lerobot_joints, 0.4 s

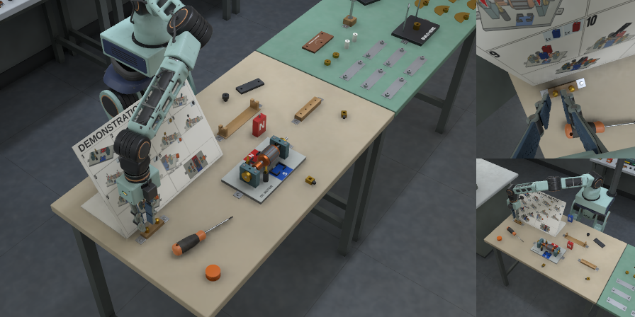R joints 23 74 -55 69 60 65 102, 429 -479 59, 0 0 -100, 4 100 0, 24. Torso joints 412. Base. Camera 1245 -1118 1301, -44 56 -71, 79 62 0
{"j1.pos": 23.1, "j2.pos": 73.7, "j3.pos": -54.7, "j4.pos": 68.8, "j5.pos": 59.6, "j6.pos": 65.4, "j7.pos": 102.5, "grip.pos": 17, "t1.pos": 412.3, "forward.pos": 0.0, "left.pos": 0.0, "turn_left.pos": 0.0}

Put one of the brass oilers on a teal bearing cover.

{"j1.pos": 23.8, "j2.pos": 75.6, "j3.pos": -53.5, "j4.pos": 68.0, "j5.pos": 60.4, "j6.pos": 63.7, "j7.pos": 102.4, "grip.pos": 17, "t1.pos": 412.3, "forward.pos": 0.0, "left.pos": -0.1, "turn_left.pos": 0.0}
